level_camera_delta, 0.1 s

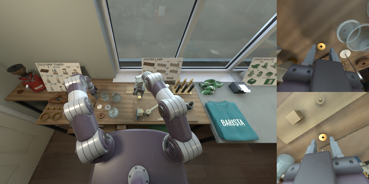R 13 769 512, 1 100 0, 94 -1 -35, 44. L -424 772 503, 0 100 -1, 64 -1 -77, 44. Base. Head 0 54. Camera 823, 0 81 58, 100 0 0

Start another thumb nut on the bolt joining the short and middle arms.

R500503500500499501500 L500500500 B500500500
